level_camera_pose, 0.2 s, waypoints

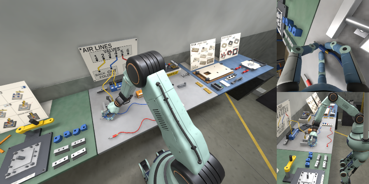R -251 657 341, -66 71 -24, 66 70 25, 21, tips 0 -21 147, 17 5 146, -17 5 145. Base. Head -25 48. Camera 1522, 0 74 67, 100 0 0
R437664335434571476566570525021t500500500i500500500m500500500 B500500500 E500500

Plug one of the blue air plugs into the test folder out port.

R437666335434571476567570525000t500503500i481493489m519494489 E501500
